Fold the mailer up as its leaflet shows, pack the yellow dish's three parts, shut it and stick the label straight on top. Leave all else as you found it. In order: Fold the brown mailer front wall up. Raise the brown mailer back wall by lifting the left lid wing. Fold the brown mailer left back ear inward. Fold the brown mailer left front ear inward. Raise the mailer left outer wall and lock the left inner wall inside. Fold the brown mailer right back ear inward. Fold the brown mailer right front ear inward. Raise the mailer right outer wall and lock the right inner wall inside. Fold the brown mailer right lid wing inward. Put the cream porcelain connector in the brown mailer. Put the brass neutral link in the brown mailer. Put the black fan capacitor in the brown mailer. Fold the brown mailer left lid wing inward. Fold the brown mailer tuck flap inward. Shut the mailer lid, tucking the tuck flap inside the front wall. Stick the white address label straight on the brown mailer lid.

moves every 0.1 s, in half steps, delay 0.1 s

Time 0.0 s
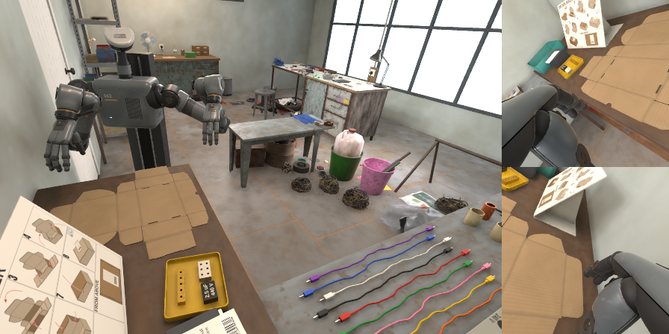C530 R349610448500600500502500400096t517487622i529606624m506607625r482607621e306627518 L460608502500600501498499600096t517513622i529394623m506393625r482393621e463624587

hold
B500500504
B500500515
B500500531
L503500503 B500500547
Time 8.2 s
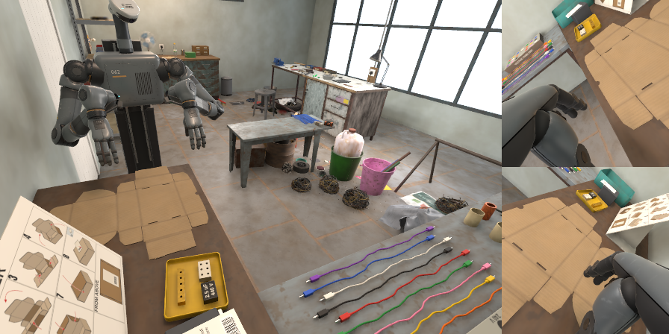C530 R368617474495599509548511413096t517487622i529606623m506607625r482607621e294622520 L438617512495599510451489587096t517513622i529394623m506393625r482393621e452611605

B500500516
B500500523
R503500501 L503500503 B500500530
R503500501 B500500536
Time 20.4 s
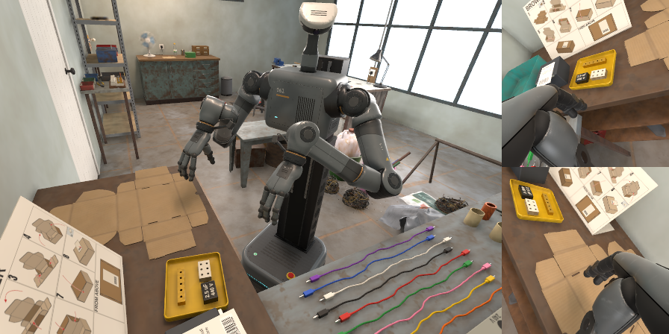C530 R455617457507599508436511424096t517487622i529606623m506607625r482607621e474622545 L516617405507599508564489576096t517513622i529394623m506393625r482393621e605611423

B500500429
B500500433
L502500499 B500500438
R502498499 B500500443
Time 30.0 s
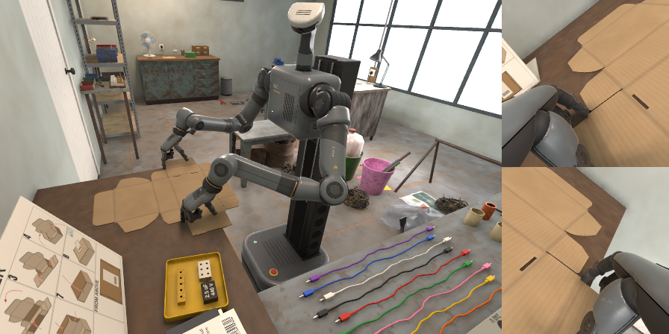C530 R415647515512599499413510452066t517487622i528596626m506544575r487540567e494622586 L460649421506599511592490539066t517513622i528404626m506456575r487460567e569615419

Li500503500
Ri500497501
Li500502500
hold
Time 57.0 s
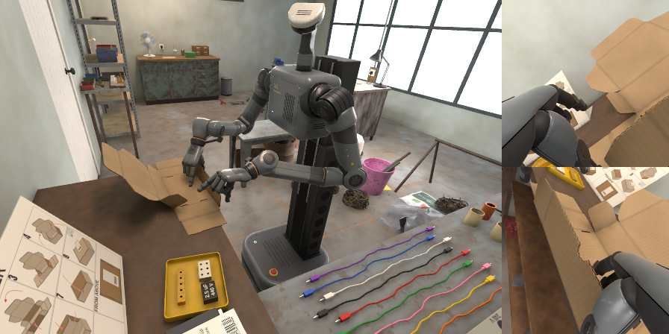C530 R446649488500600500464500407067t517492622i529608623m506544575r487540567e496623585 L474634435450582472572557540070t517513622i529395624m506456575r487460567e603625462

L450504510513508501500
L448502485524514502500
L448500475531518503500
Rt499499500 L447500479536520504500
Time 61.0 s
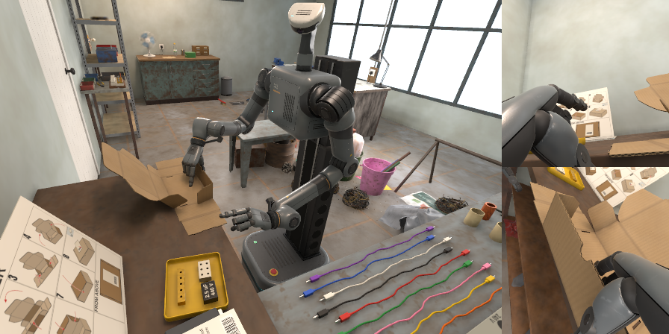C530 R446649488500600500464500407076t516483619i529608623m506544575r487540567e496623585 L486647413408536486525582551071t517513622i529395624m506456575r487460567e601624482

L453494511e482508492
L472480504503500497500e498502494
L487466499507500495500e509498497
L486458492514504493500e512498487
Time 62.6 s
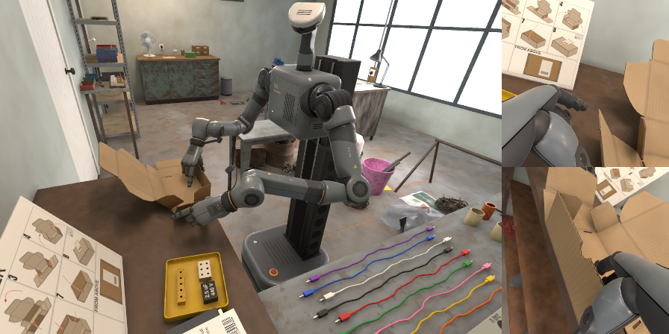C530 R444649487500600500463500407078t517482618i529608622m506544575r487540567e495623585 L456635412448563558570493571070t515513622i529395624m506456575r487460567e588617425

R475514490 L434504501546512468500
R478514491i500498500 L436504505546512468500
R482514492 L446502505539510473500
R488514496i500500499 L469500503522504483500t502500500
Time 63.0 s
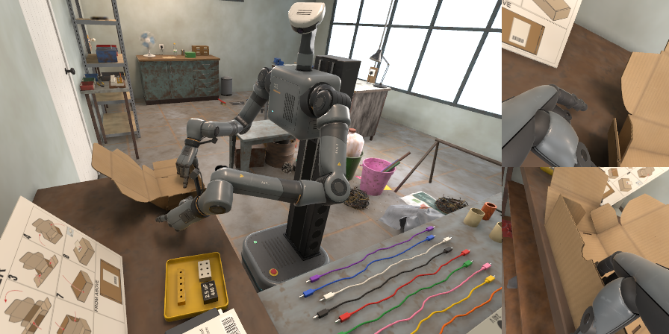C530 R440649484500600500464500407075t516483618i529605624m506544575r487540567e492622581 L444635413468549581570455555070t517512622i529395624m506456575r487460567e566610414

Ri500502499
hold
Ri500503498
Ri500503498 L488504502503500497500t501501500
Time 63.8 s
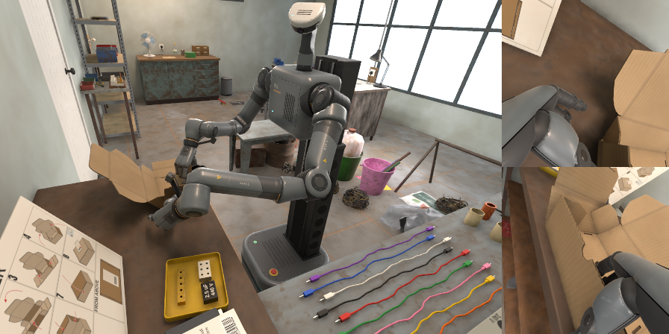C530 R439649484500600500464500407075t516483619i529605624m506544575r487540567e491622581 L435635416479539590566438542071t517514622i529395624m506456575r487460567e550606413

R499514503 L454504532520512484500
R501514502 L467504542517514489500
L478504549517512494500t500498501
L492500548513504501500
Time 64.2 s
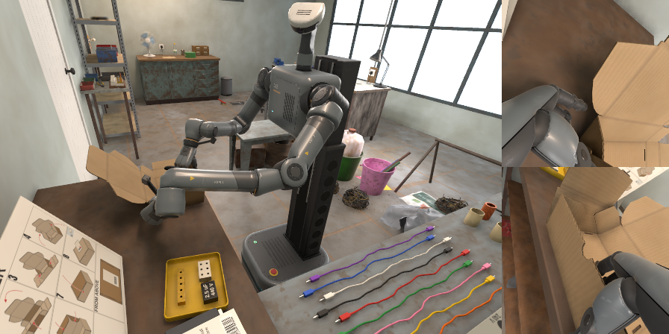C530 R439649484500600500464500407076t516483619i529607623m506544575r487540567e491622581 L427635424492527596563427526072t517515621i529395624m506456575r487460567e533600417

Ri500504497 L515496539502488510500
R501514502 L535492530494476517500t500499500
L542488527490474519500
L538492528487478516500
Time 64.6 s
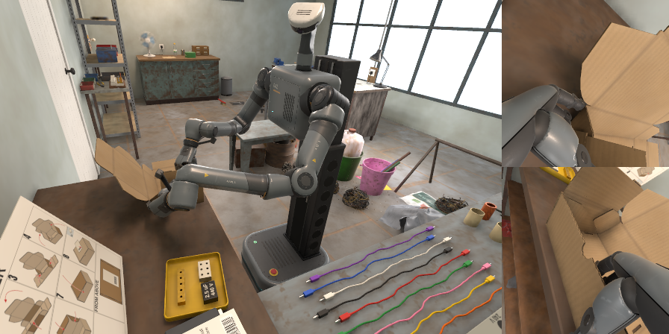C530 R439649484500600500464500407076t516483619i529608623m506544575r487540567e491622581 L432633433478526594566433534070t518512622i529394623m506456575r487460567e548610419

Rt501502502 L528502530480480514500t499500500
Rt501503503 L519512529472478517500
R503514501 L515522524467482527500i500502501
Rt500502501 L511532517468490535500t498500500
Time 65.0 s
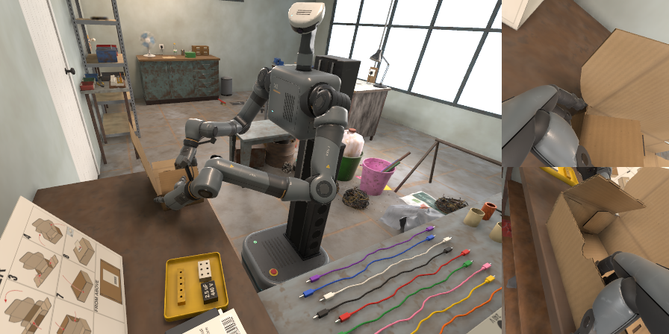C530 R439649484500600500464500407073t517486621i529608623m506544575r487540567e491622581 L436634438462537585567448553071t519513622i529393623m506456575r487460567e559615421

L504528511479496525500i500503501
Ri500503498 L502518506491498510500t496499500
Ri500502498 Lt495500500i500503501
Lt494500499
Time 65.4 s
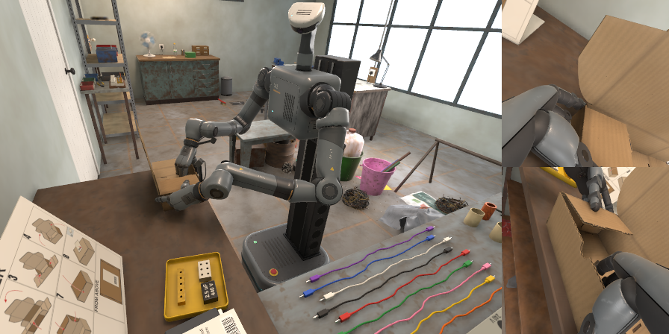C530 R439649484500600500464500407072t517487622i529608623m506544575r487540567e491622581 L436637440453541578572466561071t520512622i529394623m506456575r487460567e567620426

L498508501i500504501
Lt494501499
Ri500502499
hold
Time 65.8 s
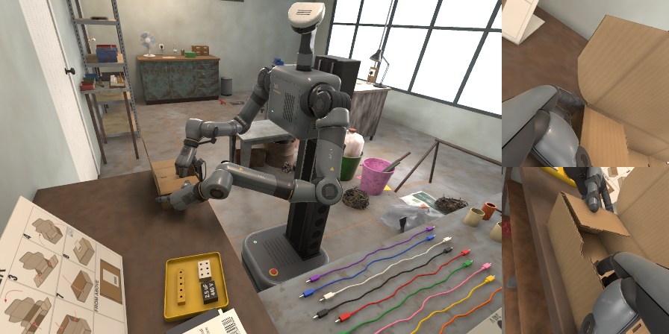C530 R439649484500600500464500407072t517487622i529608623m506544575r487540567e491622581 L436637440453541578572466561070t517513622i529395623m506456575r487460567e567620426

hold
hold
Ri500501499
R500504496505512496500i500501499
R498488488502536493500t500500499i500501499
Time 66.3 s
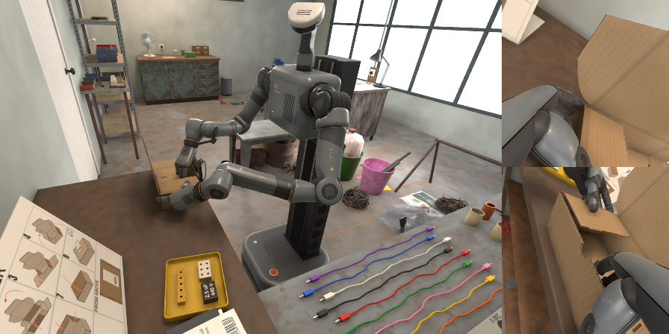C530 R439649484500600500464500407072t517487622i529608623m506544575r487540567e491622581 L436637440453541578572466561070t517513622i529395623m506456575r487460567e567620426

R496472482497554491500 Lt496501499i500504501
R497458480490560491500i500502499 Li500505501
R501446478484556487500t500501500i500501500 Li499505501
R501436478477548483500t500501501i500501500 Lt497498500i500505501
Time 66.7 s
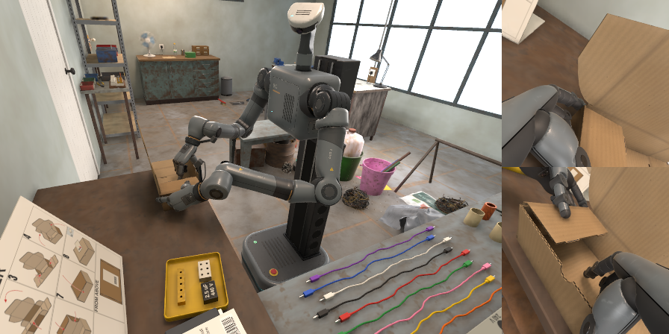C530 R439644481506600495434500425070t517488621i529605624m506544575r487540567e495625574 L436638440453541578572465561071t516514621i529398624m506456575r487460567e567620426

R501432480471542479500t500500501e512508468 Lt497496501i499506502
R503430480466536478500t500500501e500502483 Li499508502
R508444469469526480500t500499500e495498491 Lt498494501
R516470456475514484500e492496495 Lt498493502
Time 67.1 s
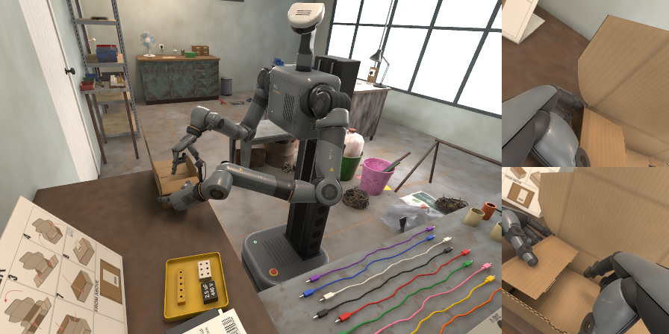C530 R440627474517593467412499452071t517487622i529605624m506544575r487540567e498627567 L436638440453541578572465561069t516515621i528402625m506456575r487460567e567620426

R519496448481506490500e499500492 Lt499492502i500505501
R518510446485502493500e495498498 Lt499492502i500506501
R516522458488500496500e494498507
R506534483493500498500e503502514 Lt499495501i500506502
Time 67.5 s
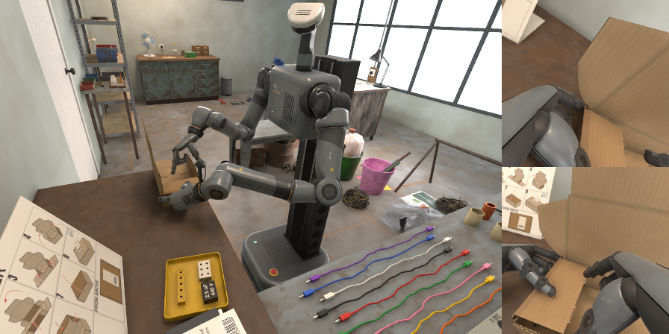C530 R444626463522586454410500456071t517487622i529605624m506544575r487540567e496626566 L436638440453541579572465561065t516511622i528403625m506456575r487460567e567620426

R502544499 Lt498497500
R501546502 Lt498497500
R501536502499500498500
R501518502 Li500503500
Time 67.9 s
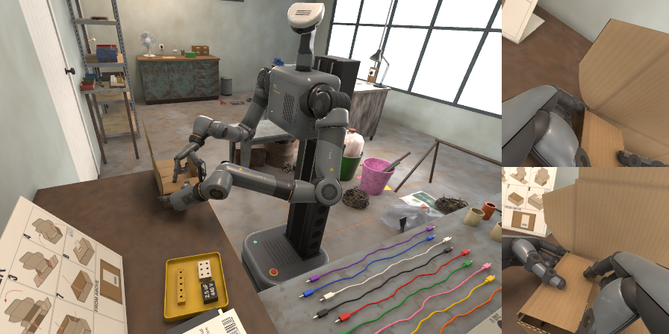C530 R445634462523585453410500456071t517487622i529605624m506544575r487540567e499627569 L436638440453541578572465561062t517509622i528405627m506456575r487460567e567620426

Lt500499500i500501500
Li500499499
Li500498499
Rt499501500 Lt501500500
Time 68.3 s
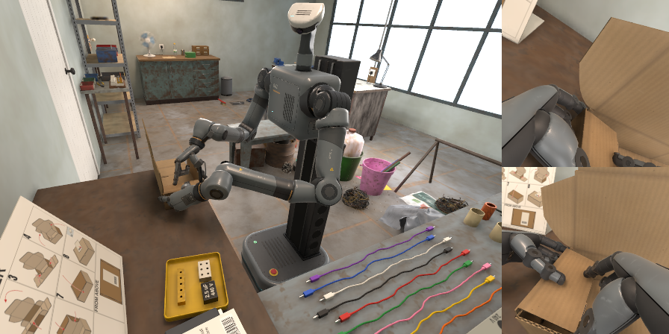C530 R445636462523585452410500456072t518486622i529605624m506544575r487540567e499627569 L436638440453541578572466561061t516508622i528405626m506456575r487460567e567620426

hold
L497496499504502494500t500488503i500502501
Rt499503501 L494482500518502479500t500483502i500499500
L495474491525504469500t500487502i500507501m500500499r500500499
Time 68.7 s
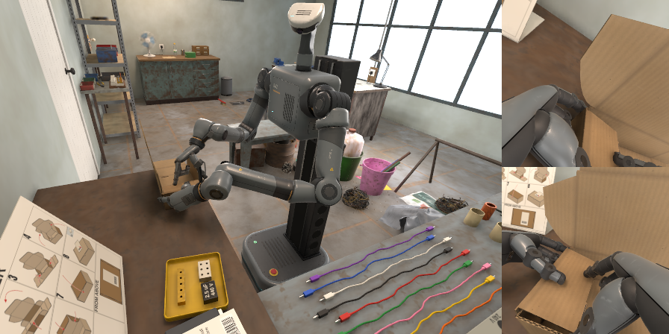C530 R445636462523585452410500456072t518486621i529606624m506544575r487540567e499627569 L436638440455541579572464560060t517506623i528403625m506456575r487460567e566620426

R500506500 L509482467516502479500t501482500i499519501m500500497r500500497
R502510499t498503500 L525494446500502496500t501475498i498531500
R504510499502500499500 L535506446485506506500t501477498i498527499m500500497r500500497
R504510499t498502500 L537512461472512510500t501478494i498525494m500500497r500500497
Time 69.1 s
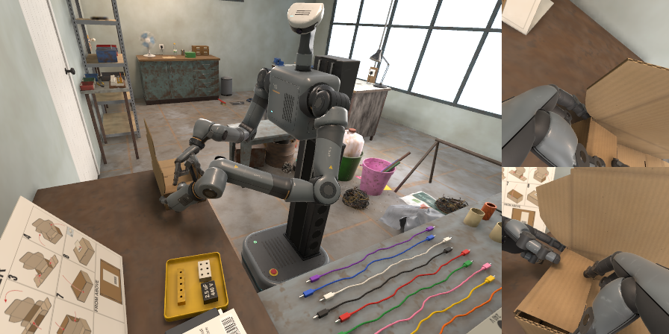C530 R445636462524585452410500456072t517486621i529605624m506544575r487540567e500627569 L438634434461538584566448554028t518482624i527418627m506456573r487460564e564616420

R502508499t499499499 L530518483459516515500t498508500i500500498m500500503r500500503
R502508499t499496498 L528528500449518519500t496517500i501489498
R501508497501500497500 L528538513447520518500t493524500i502482499
R501506497t500498499 L524540523449520519500t491524500i501486500
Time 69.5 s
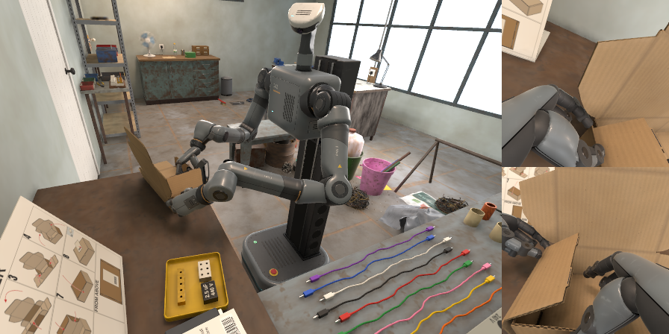C530 R446638462524585453410501456073t515485619i529605624m506544575r487540567e500627569 L445636428464556575577472558019t523477623i526427624m506456574r487460565e571614417

R502504499t501500500 L510520528458518518500t498507500
R504504499 L502514535470512511500t500498501i500498501
R504506499t502501501 L492504537485506506500t502494501i500502501
L488500530
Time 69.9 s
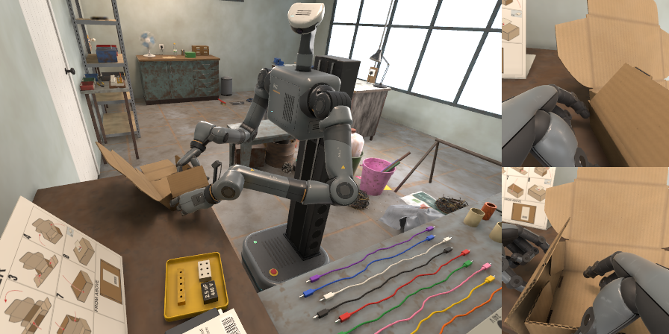C530 R447639461525585453410502456076t515482618i529605624m506544575r487540567e501628569 L448643433466573558585498553045t516495623i527410624m506456575r487460567e576616420

R502504499501500497500 L492500518t501498500i500506501
Li499508500
R499500498500500500500 Li499509500
Rt501502501 Li499511500
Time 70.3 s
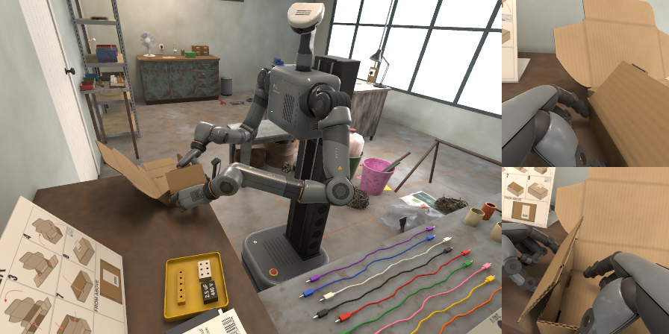C530 R447640462526585453410503456077t516481618i529605624m506544575r487540567e501628569 L447643436465574557585500552042t517491624i528409625m506456575r487460567e575617422

Li499511500
Li499512500
R501502497 L500500504500502500500i499513500
R506510493501500497500 Li499513500
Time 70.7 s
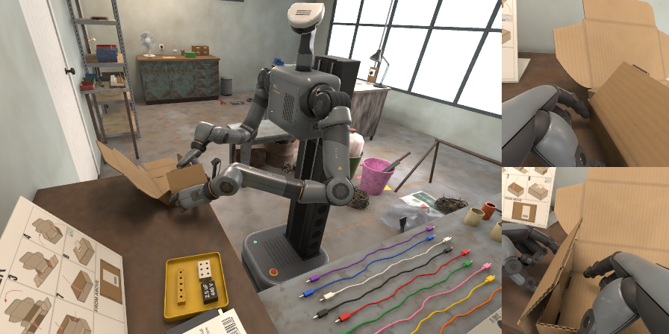C530 R447640462525585453410503456078t516480617i529605624m506544575r487540567e501628569 L447643436465574557585500552041t517491624i527411625m506456575r487460567e575617422

R513516489503500497500 Li499513500
R517520483503500497500 Li499514500
R518520480502500495500 Li499514499
R518520479e492496495 L502502506i499515499
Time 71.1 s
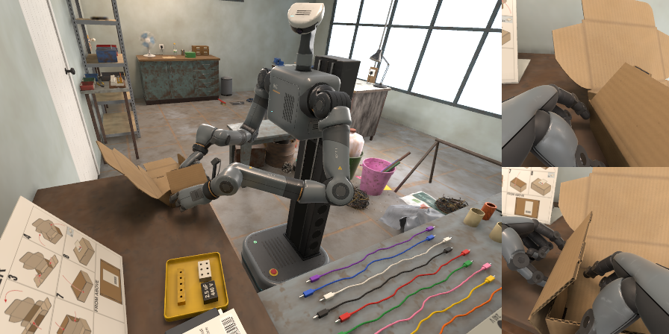C530 R451643459528585455410506456079t516479617i529605624m506544575r487540567e502628567 L446643436465575557585500552040t517491624i527413625m506456575r487460567e575617422

R514518475e479492501
R509518478e484494497 L499502509i499516499
R507518478 L498502511
R507516478 L497502514i499517499
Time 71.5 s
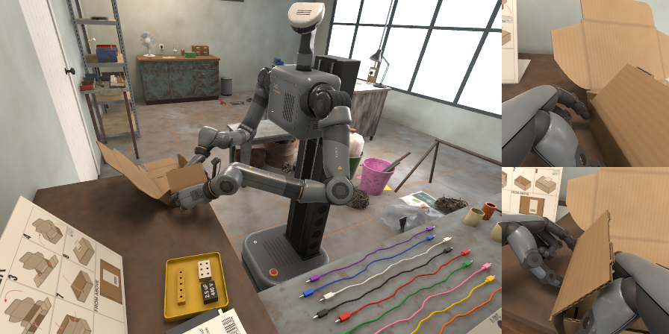C530 R453643456528584455411506456080t517478617i529605624m506544575r487540567e499627567 L446643436465575556585501552040t517491624i527413625m506456575r487460567e575617422

R507516478 L497504516
R506516476e494498489 L497502516i498519499
R504516477t500507503e487496494 L497502516i498521498
R504516482 Li498523498
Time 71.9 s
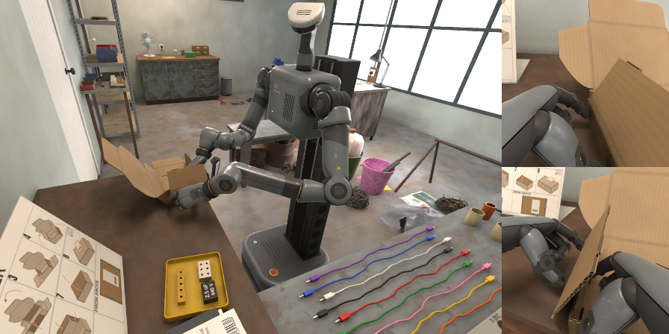C530 R455643453528585455410506457082t517476616i529605624m506544575r487540567e499627565 L446643438464575556585501553041t517491624i527410625m506456575r487460567e574618423

Rt498508503 Li498524498
Li498525497
Li498526497
Rt497509504 Li498527497
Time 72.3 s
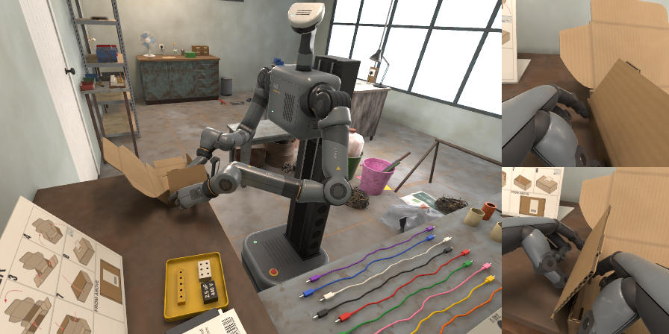C530 R455643452527585454409506458084t517475615i529605624m506544575r487540567e498627565 L445643438464575556584500554042t517491624i527410625m506456575r487460567e574618423

R500516489 Li497528497
R497516497 L503502507i497529496
R492516507 L508502499i497530496
R485516518t497508503 L512502491i497530495
R481516524 L513498489503504501500i497530495
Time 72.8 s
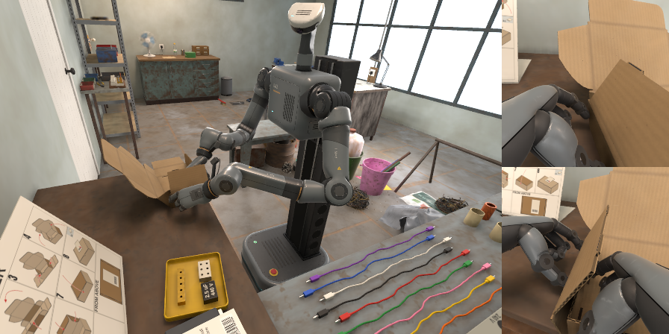C530 R455643453528585454410506457082t517476616i529605624m506544575r487540567e498627566 L446643436464575556585501553040t517491624i527413625m506456575r487460567e574618423

R485516518t496508503 L512482485515506505500
R490516508 L508462486526512514500
Rt496509504 L498446501537514520500
L490444519543514523500i499518496
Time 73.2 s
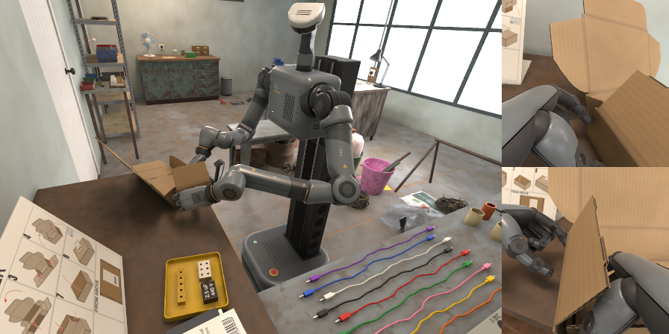C530 R453643457528585455410506456083t513475614i529605624m506544575r487540567e498626569 L448635433461561569587500549035t517491624i526424624m506456575r487460567e578613417

L484462536534510517500i499516497
Rt501509504 L481482546521508511500i499513498
R496516495t503508504 L481498552i499512499
Rt504508504i500497501 L483508551505506502500i499513499
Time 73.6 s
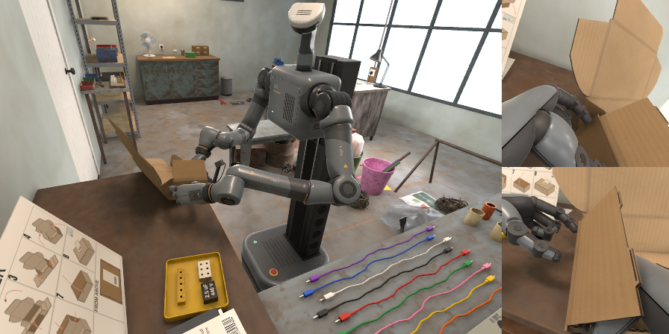C530 R453643457526584453410504457084t511476615i529608623m506544575r487540567e498627570 L445630437459545579589500546036t517491624i527421625m506456575r487460567e577613417

Rt504508504i500496501 L491514538i499515498
L496520523
Ri500496501 L498526518
Ri500496501 L500528517
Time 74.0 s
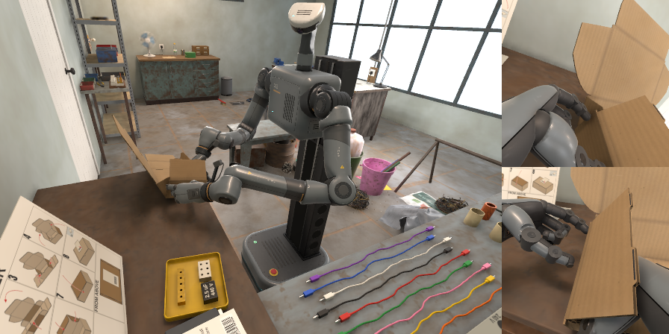C530 R452643457526585454410505458084t517475615i529606623m506544575r487540567e498627569 L443632441458544579589501546039t517491624i527415625m506456575r487460567e575615420

L501528519
Rt498508504 L503528518
L503524518i498523498
Rt496506503 Li498525498
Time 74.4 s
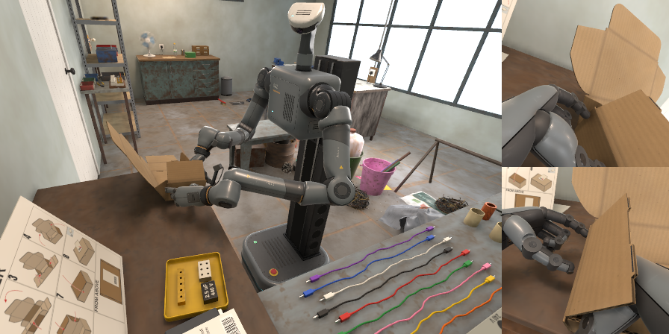C530 R452643457528585455410507458079t518478617i529602625m506544575r487540567e498626569 L442635441457543579589502546041t517491624i527411625m506456575r487460567e574616420

Rt496505502i500502500 Li498526497
L504510518
Rt495505501i500503499 L504498518i498527497
Ri500503499 L503484518i498528497
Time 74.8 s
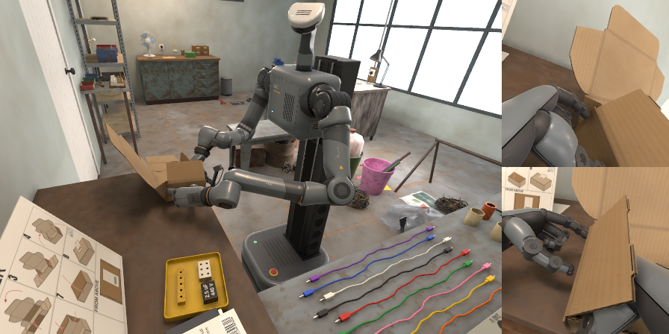C530 R452643457528585455409507458079t518478617i529603624m506544575r487540567e497626568 L442635441457543579588502547041t517491624i527411625m506456575r487460567e574616420

L503472518i498529496
Rt496507503i500502499 L500470517
L499480515i498527496
Ri500498501 Li498526496
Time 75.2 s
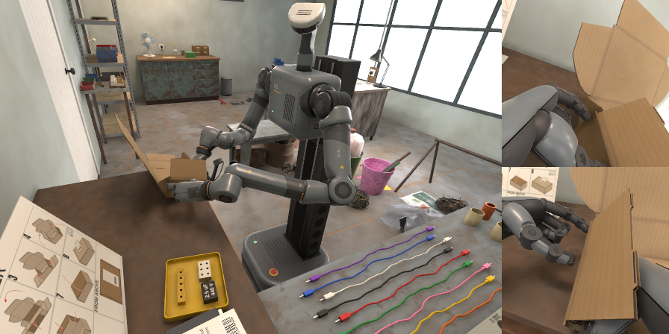C530 R453643457526585454409505458084t515475615i529608623m506544575r487540567e499627569 L443630441458544579589500546038t517491624i527417625m506456575r487460567e574616420

Ri500497501
Rt499508503
Ri500497501 Li498523496
R494516496 L493506511
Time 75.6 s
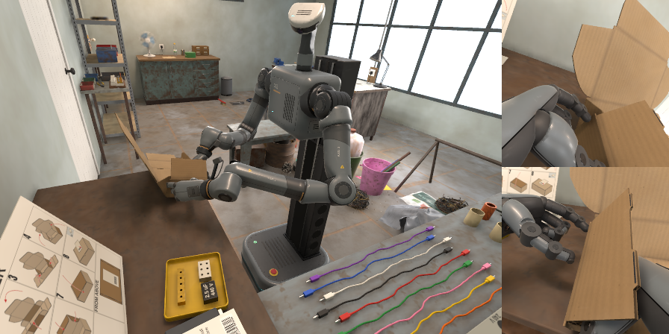C530 R453643457525585453409504459085t514474614i529607623m506544575r487540567e499627570 L443630441458544579589500546038t517491624i527418625m506456575r487460567e574615419

R491516499t500510505i500496502 L489510506
R490516502 L489516504i498521497
R489514504i500495502 L488518502i499518497
R489514506 L489520500i499516497
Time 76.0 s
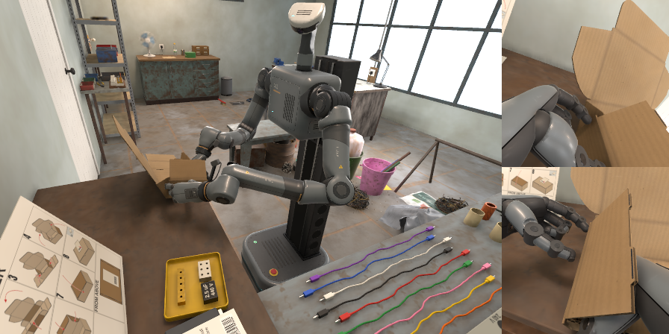C530 R453643457527585454410505457082t517476616i529605624m506544575r487540567e499627570 L441631440459544580589501546035t517491624i526423625m506456575r487460567e573615419

R489514511t496507503 L491522499i499514497
R490514512t495506502 L492522496i499512498
R490514514i500501500 L490520497i499510498
R490514512t495504501i500502499 L493518492i499508499
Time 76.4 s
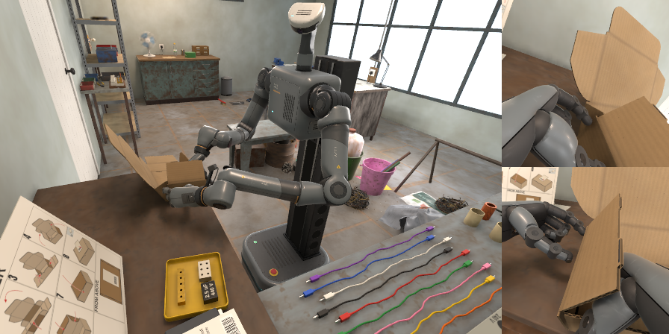C530 R451644459528585455410507457077t517480617i529603625m506544575r487540567e498626571 L438635438460544580589501545034t517491624i526425625m506456575r487460567e570615418

R491510510t496504501 L497514486i500505499
R493506509i500503499 L498512484i500503500
R495504508 L499508485i500501500
R496502506t500501501 L498504490i500498500
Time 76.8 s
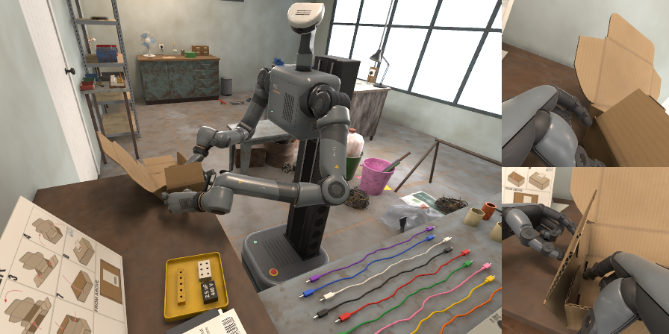C530 R450645461528585455410507456074t513483618i529604624m506544575r487540567e498626573 L438638436460544581590500544033t517491624i526427624m506456575r487460567e569614418

Rt501501501 Li501496500
Rt502500501 L500500500i501495500
Rt502500500 Li501495500
Rt502500500 Li501495500
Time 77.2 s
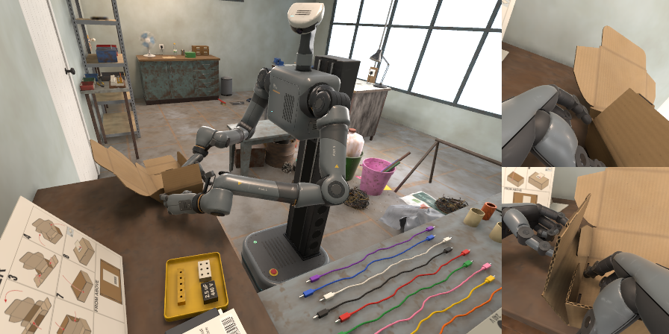C530 R450645462528585455410507456075t514483619i529605624m506544575r487540567e498626573 L438638435461544581590500544036t517491624i526421625m506456575r487460567e568614417

Rt502500500 Li501496501
R502500499t502500500 L503500501i500497501
R504498500 Li500498500
Rt501500500
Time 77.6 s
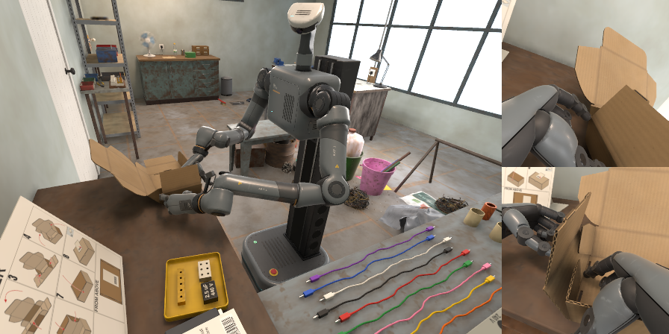C530 R450645462528585455410507456075t516483619i529605624m506544575r487540567e498626573 L438638435461544581590500544039t517491624i527415625m506456575r487460567e569614417

L500498500
Li500501500
hold
Lt500503500i500499500
R507490508 L506500493t500508500i501493500
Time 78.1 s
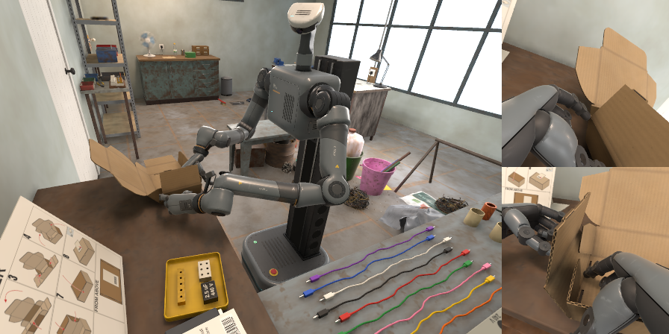C530 R450645462528585455410507456075t517483619i529605624m506544575r487540567e498626573 L438638435460544581590500544040t517492624i527415625m506456575r487460567e569614417

R516476520 L512500485t500513500i502485500
R511472534508496505500t500503502 L513500478t500516499i502483499
R497478548520488514500t500504503 L514498475t500514498
R480488556529482521500 L510498475504496492500i500495499
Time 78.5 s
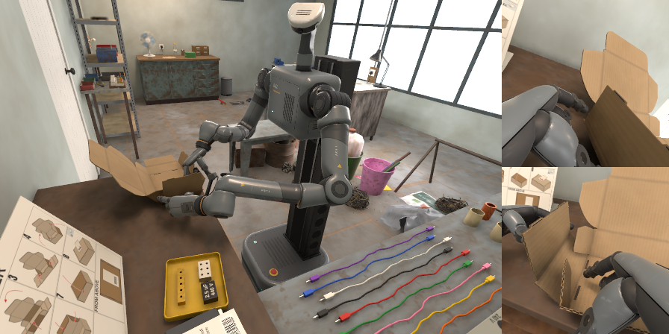C530 R452640467527587459411506454073t517485620i529605624m506544575r487540567e498626576 L440638431460544581590500544064t517507623i529397624m506456575r487460567e570613417

R470496562535478525500 L504498477506494483500
R466500564540476528500e446462537 L499496481508492476500
R464502563540474528500 L497494486511490472500
R466510553532480522500 L495494491511490472500
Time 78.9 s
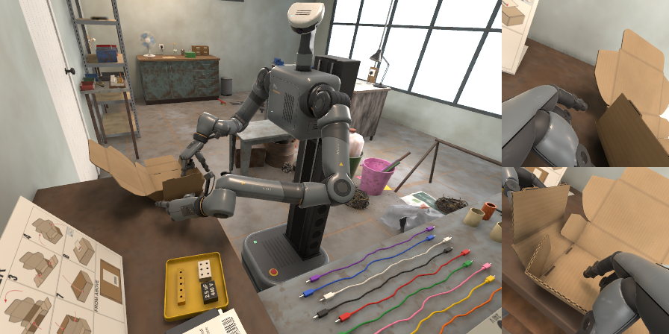C530 R445640482512599488419502441071t517487622i529605624m506544575r487540567e489620584 L441637427462545581586485548071t517513622i529395624m506456575r487460567e571611414

R472520540523486515500 L493494492511490472500
R477528525 L493494492509490473500
R481532511503498503500 L491494493509490473500
R486534503 L492494495511490472500e475480484
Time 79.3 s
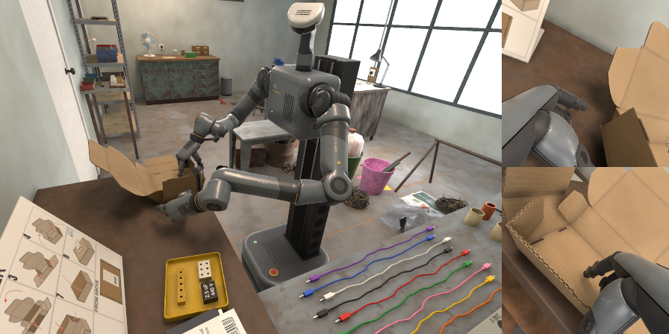C530 R438646490503600502424503435071t517487622i529605624m506544575r487540567e484615589 L440636425465545582576462553071t517513622i529395624m506456575r487460567e566607411

R491532499 L492494495511492472500
R490522502500484500500 L495496493508494480500
R485518510501464497500
R477516513503452497500
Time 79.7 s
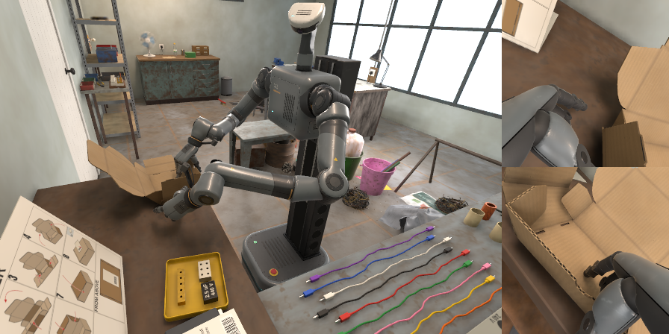C530 R436648490500600501430501429072t517487622i529606623m506544575r487540567e484615590 L439635424468545583567449554071t517513622i529395624m506456575r487460567e562604408

R474516512503450497500
R487516500505466496500 L499502492
R504514488i500499500 L502502482500502500500
R515514477504500494500t500501500 L503502473500504500500
